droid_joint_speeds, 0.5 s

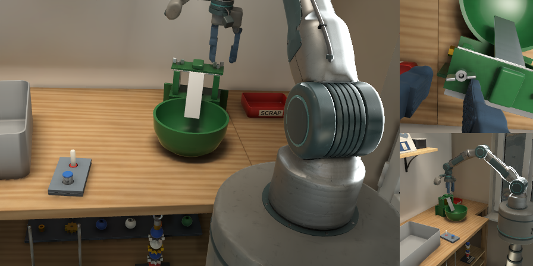R joints -21 47 75 0 58 16, 652 246 215, 0 1 -100, -8 100 1, 40. Torso joints 310. Base. Camera -701 149 741, 86 7 -50, 14 -99 9

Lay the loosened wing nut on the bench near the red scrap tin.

[-0.03, -0.01, 0.03, 0.00, -0.02, -0.16, 0.56, 0.000, 0.000, 0.000, 0.000]
